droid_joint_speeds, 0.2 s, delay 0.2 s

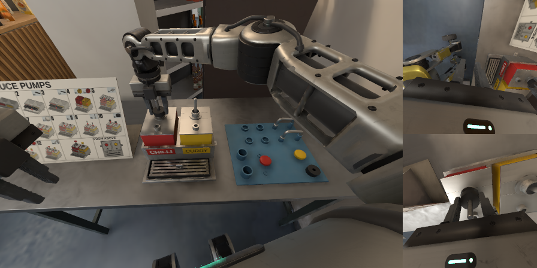R joints 94 1 -101 52 -81 84 65, 545 0 933, 0 0 -100, -24 -97 0, 41. L joints 115 62 -94 138 -69 93 -36, 280 200 1031, 0 0 -100, 92 -38 0, 22. Torso joints 398. Base. Head -17 49. Camera 114 -23 1268, 63 -19 -75, -29 -96 0

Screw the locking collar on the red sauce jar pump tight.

[0.15, -0.02, -0.29, 0.02, 0.29, -0.15, 2.07, 0.99, 0.01, -0.01, 0.01, -0.01, 0.02, 0.01, 0.00, 0.80, -0.007, 0.000, 0.000, 0.00, 0.00, 0.00]
